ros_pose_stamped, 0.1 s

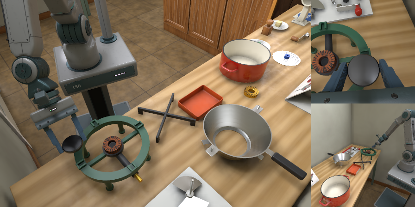R 558 -103 136, 63 14 -76, 22 -98 0, 57. Camera 970 4 657, -64 24 -73, 39 92 -4
pose: {position: {x: 0.5578, y: -0.1033, z: 0.1360}, orientation: {x: -0.934, y: -0.102, z: -0.341, w: 0.039}}
gripper: {position: 0.0573}

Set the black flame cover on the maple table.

pose: {position: {x: 0.5504, y: -0.1545, z: 0.1279}, orientation: {x: -0.936, y: -0.077, z: -0.342, w: 0.030}}
gripper: {position: 0.0473}
